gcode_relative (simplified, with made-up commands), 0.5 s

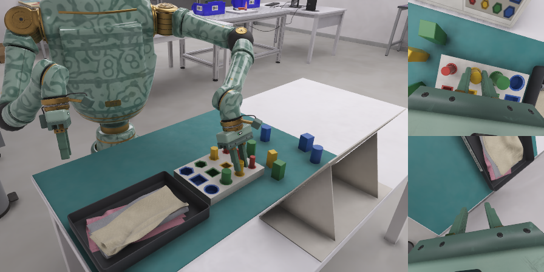R 496 -158 906, 34 0 -94, 94 0 34, 39. L 593 336 816, 32 13 -94, 37 -93 0, 23. Base. Camera 1296 -50 1367, -82 30 -49, 34 94 1

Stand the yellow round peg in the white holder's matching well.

T2 G91 G1 X0.0 Y-0.1 Z-8.4 A0.0 B0.0 C0.0 S0.2
